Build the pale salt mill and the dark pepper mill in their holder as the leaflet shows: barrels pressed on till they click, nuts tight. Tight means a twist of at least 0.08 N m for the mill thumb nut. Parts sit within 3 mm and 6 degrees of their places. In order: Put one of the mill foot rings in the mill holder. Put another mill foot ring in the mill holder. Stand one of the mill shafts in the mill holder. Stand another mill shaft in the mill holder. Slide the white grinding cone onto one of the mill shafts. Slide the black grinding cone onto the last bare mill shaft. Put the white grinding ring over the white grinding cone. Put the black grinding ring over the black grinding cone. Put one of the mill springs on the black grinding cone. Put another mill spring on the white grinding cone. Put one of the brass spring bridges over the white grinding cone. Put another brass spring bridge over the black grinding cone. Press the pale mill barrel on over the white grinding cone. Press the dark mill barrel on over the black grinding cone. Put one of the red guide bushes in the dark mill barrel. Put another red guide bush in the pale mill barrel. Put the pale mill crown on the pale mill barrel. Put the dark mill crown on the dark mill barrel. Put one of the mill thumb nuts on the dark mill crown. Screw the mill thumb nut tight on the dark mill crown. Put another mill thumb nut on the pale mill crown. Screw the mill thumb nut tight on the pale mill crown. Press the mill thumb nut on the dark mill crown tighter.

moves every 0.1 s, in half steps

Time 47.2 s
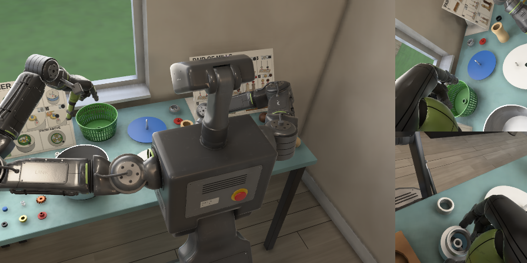C543 R522767487521597484437500422032t515514624i515578625m506544572r490540565l479539558e591689506 L426680463493600505449500414072t515512623i516395624m506456574r490460566l479461560e396662376

Rt501518498i502481497m500500497r500500497l501501497
Rt501518497m500500497r500500497
Rm500500497l500500498
Rm500500497r500500497l500500498
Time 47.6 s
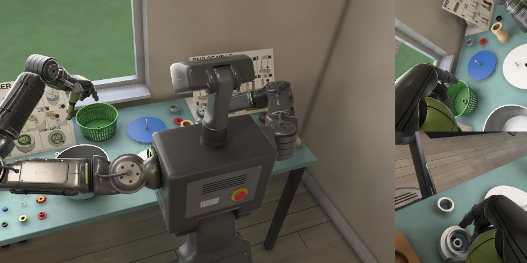C543 R522767487521597484437500422031t515515624i515577625m506544568r491540561l479540555e591689506 L426680463493600505449500414072t515512623i516395624m506456574r490460566l479461560e396662376

hold
Rm500500497r500500497l500501498
R502492499
R503482497m500500497r499501498l500501498
R507462499
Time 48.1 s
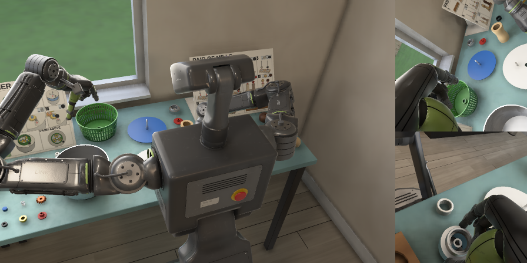C543 R522765487520597484437500422031t515515624i515577625m506544565r490540558l479541552e592688506 L426680463493600505449500414072t515512623i516395624m506456574r490460566l479461560e396662376

R516444500
R532434502m500501499r500501499l500501499
R549436504
R569460506e563472480
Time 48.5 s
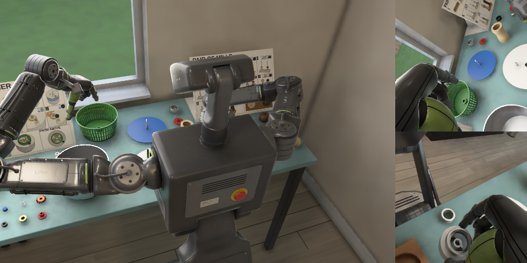C543 R527754488520597484437501422031t515515624i515577625m506544563r490541557l478542551e600681505 L425680463493600505449500414072t515512623i516395624m506456574r490460566l479461560e396662376

R580490507r500501499e568484473
R575520506e554502474
R561538505e538510480
R538534503500500500500
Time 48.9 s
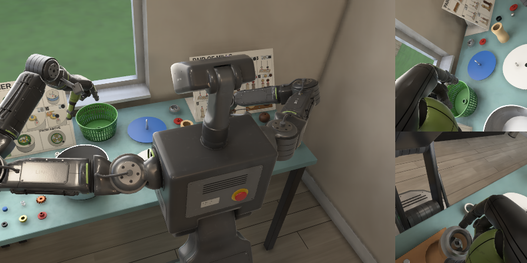C543 R544756490520597484437500422031t515515624i515577625m506545563r490542556l478542551e612680500 L426680463493600505449500414072t515512623i516395624m506456574r490460566l479461560e396662376

R518524501
R506510501
hold
hold
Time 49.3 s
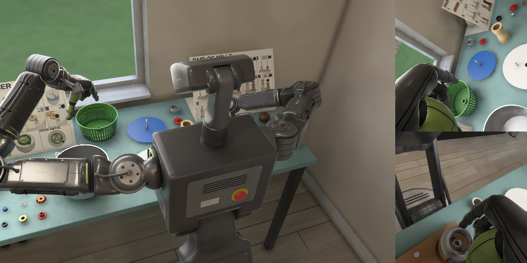C543 R546759490520597484437500422031t515515624i515577625m506545563r490542556l478542551e613682499 L426680464493600505449500414072t515512623i516395624m506456574r490460566l479461560e396662376

hold
hold
hold
R500498497
hold
R500498497
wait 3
R502500499
R503504500
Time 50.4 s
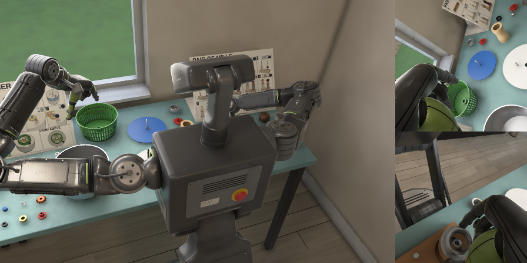C543 R546759490520597484437500422031t515515624i515577625m506545563r490542556l478542551e613682499 L426680463493600505449500414072t515512623i516395624m506456574r490460566l479461560e396662376

R503506500
R504506499
R504506499
R503506500
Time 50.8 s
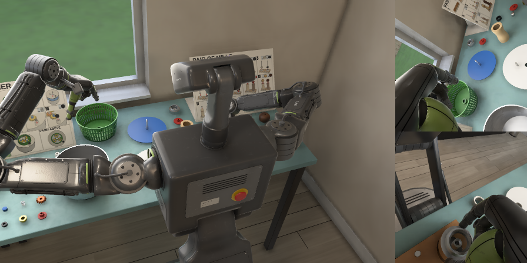C543 R546761490520597484437500422031t515515624i515577625m506545563r490542556l478542551e613683499 L426680464493600505449500414072t515512623i516395624m506456574r490460566l479461560e396662376

R502506499
R502506499
R502506499
R502506499
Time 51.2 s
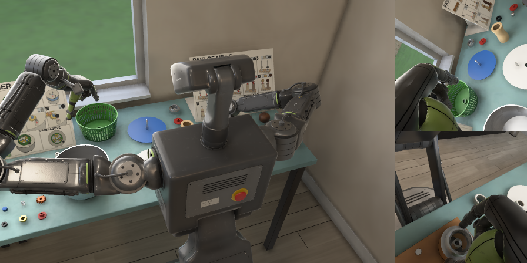C543 R546763490520597484437500422031t515515624i515577625m506545563r490542556l478542551e613684499 L426680463493600505449500414072t515512623i516395624m506456574r490460566l479461560e396662376

R500506497
R500506497
R502504499
hold
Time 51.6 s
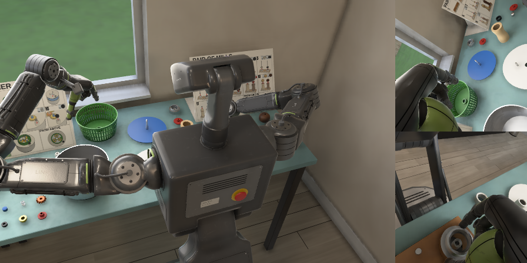C543 R546764490520597484437500422031t515515624i515577625m506545563r490542556l478542551e612685499 L426680463493600505449500414072t515512623i516395624m506456574r490460566l479461560e396662376

R502498499
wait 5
Rt500511499i501489499
Rt500502500i500498500
Rt500498500i500502500
Rt500496500i500504500
